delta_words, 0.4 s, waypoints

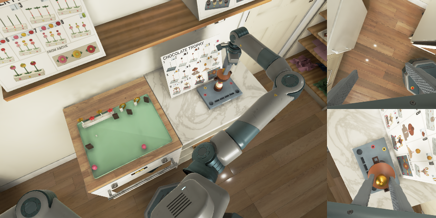R 354 968 755, 0 100 0, 4 0 100, 40. L -661 992 -234, 0 100 0, 52 0 85, 128. Base. Camera 2063, -1 89 46, 100 2 0

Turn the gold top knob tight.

R right 1 ccw 55 L right 0 tipaway 0 B500500500
